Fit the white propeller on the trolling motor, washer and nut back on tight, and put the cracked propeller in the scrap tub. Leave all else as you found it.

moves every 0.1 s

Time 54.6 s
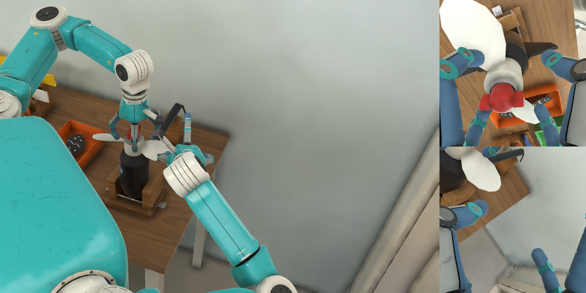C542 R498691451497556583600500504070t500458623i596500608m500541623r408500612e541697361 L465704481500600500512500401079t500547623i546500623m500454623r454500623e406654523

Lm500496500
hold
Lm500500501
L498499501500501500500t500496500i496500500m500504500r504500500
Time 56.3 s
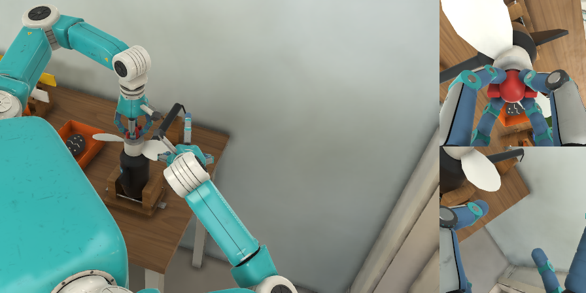C542 R498691451497556583600500504070t500458623i596500608m500541623r408500612e541697361 L462705486500600500505500400022t500517624i518500624m500482623r482500624e400655524

L500499500500533501500
L499498500500540501500t500480489i472500483m500525485r527500483e501501500
L499498500500541500500i473500483
L500498500500541500500
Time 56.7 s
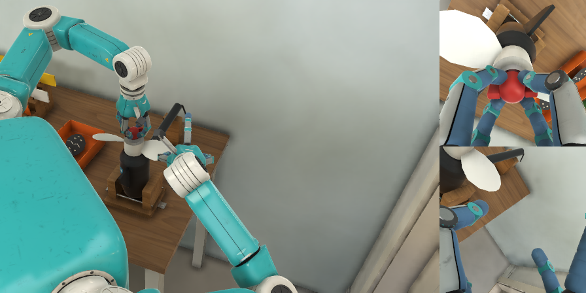C542 R498691451497556583600500504070t500458623i596500608m500541623r408500612e541698362 L462705486500600500453500412021t500517623i517500623m500482623r483500623e400656524

L500498500500540500500
L500498500500533500500
L500498500500524500500
L500498500500514500500
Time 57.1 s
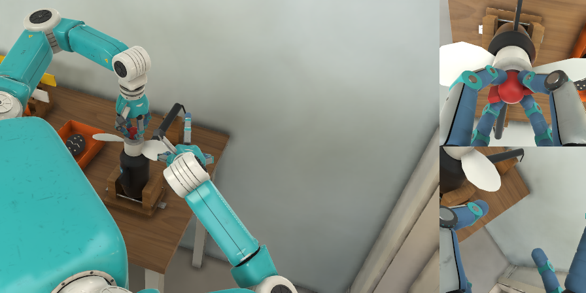C542 R497691451497556583600500504070t500458623i596500608m500541623r408500612e541697362 L461705486500600500418500443021t500516623i517500623m500481623r483500623e400658524

L501498500500506500500
Lt500482490i474501484r526501484
Lm500526485
Lt500486493i480500489m500520489r520500489
L501498500500499500500t500495498i493500497m500508497r507500497
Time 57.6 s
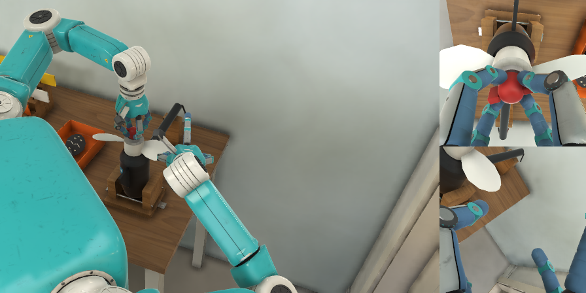C542 R497691451497556583600500504070t500458623i596500608m500541623r408500612e541698362 L461705486500600500416500445022t500516623i518500623m500480623r483500623e401658524

L501498500500495500500t500501500i501500500m500499500r499500500
L501498501500496500500t500502500i502500500m500498500r498500500
Lt500503500i503500500m500497500r497500500
Lt500503500i504500500m500496500r497500500
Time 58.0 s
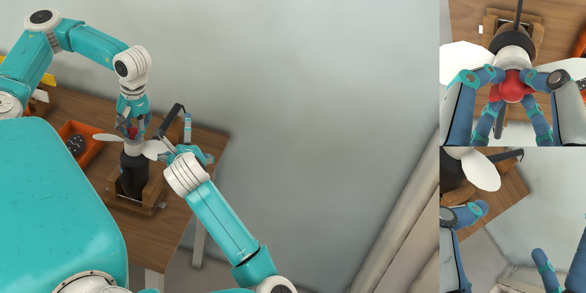C542 R498691451497556583600500504070t500458623i596500608m500541623r408500612e541698362 L462704486499600500420499440027t500519624i520500624m500478623r480500624e401658524

L500497500t500512499i511500499m500487499r488500499
L499488499t500523498i518500499m500481499r482500499
L498478500501500499500t500531497i524500500m500476500r476500500e498487498
L498470506503500497500t500519499m500484500e494482497
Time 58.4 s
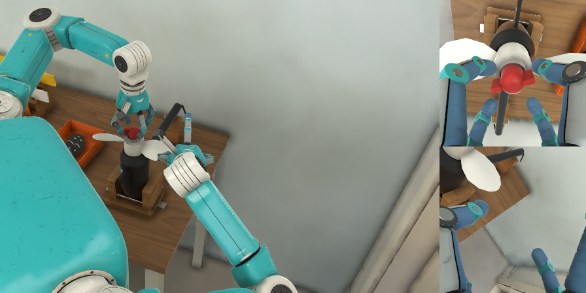C542 R498691451497556583600500504070t500458623i596500608m500541623r408500612e541698362 L462700486500600501420500440065t500540623i535500623m500462623r465500623e401655524

L497468512506500495500t500507500
L496476519510500492500
L495487525512500490500t500498501
L495492527513500489500
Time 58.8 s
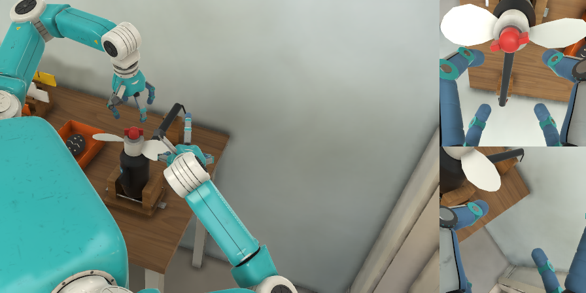C542 R498691451497556583600500504070t500458623i596500608m500541623r408500612e541697362 L461690495511598514421517442080t500547623i547500623m500453623r454500624e393650523

L495492528514500489500
L495492528514500489500
L495493527514500489500
L495493527514500489500
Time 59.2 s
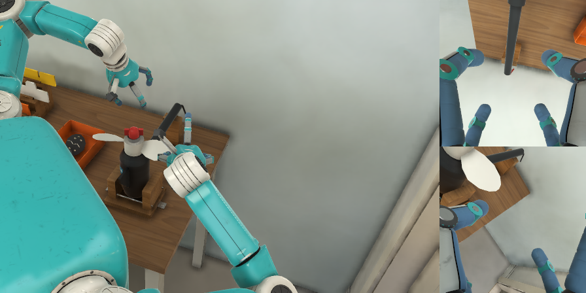C542 R498691451497556583600500504070t500458623i596500608m500541623r408500612e541697361 L459687508527590534426542448080t500547623i547500623m500453623r453500623e380649521

L495493527513500489500
L495493527513500489500
L495493526513500489500
L496494524512500490500
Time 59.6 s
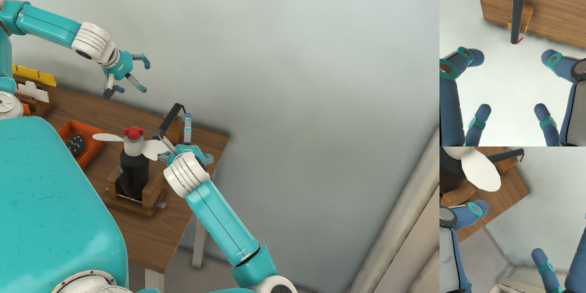C542 R498691451497556583600500504070t500458623i596500608m500541623r408500612e541697361 L457684521540576551434563459080t500547623i547500623m500453623r453500623e368648518

L496495520510500492500
L497496514507500494500
L498497509505500496500
L499498505
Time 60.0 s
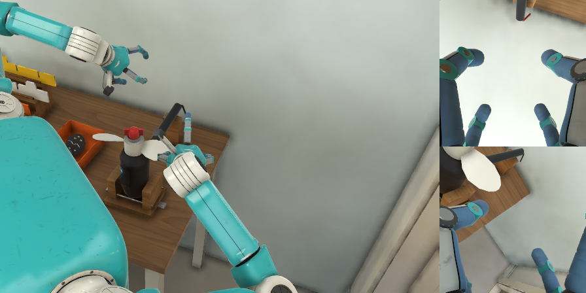C542 R498691451497556583600500504070t500458623i596500608m500541623r408500612e541697362 L456683528547565560440573467080t500547623i547500623m500453623r453500623e361647515

hold
hold
hold
hold
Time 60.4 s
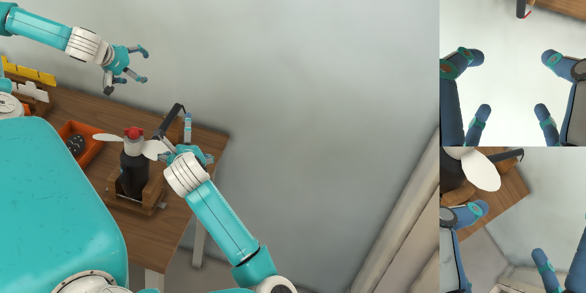C542 R498691451497556583600500504070t500458623i596500608m500541623r408500612e541697362 L456682528547565560441573467080t500547623i547500623m500453623r453500623e361647515

hold
hold
hold
hold
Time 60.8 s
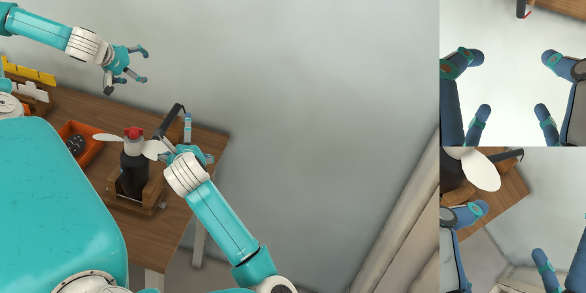C542 R498691451497556583600500504070t500458623i596500608m500541623r408500612e541697362 L456682528547565560441573467080t500547623i547500623m500453623r453500623e361647515

done
